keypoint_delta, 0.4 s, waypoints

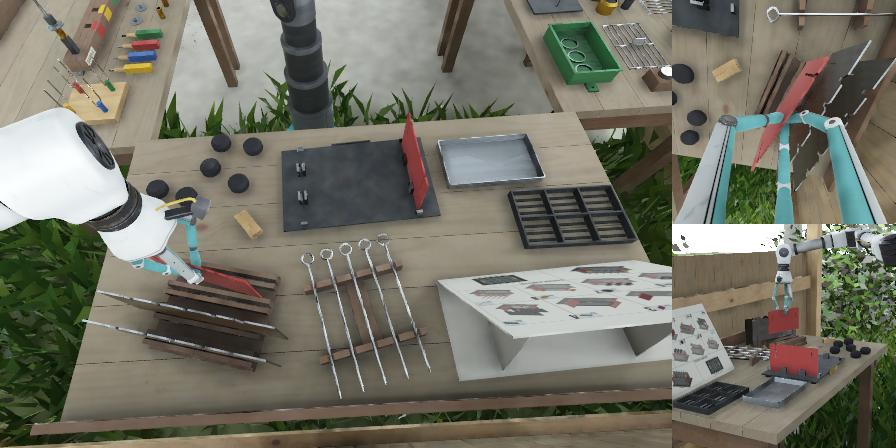R -259 525 183, 0 100 0, -27 0 -96, 0, tips 0 -7 198, 3 3 198, -4 3 199. Base. Camera 697, -4 89 45, 100 4 0

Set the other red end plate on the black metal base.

R564486611544501531455501469t500528487i466479477m536479477 B500500500
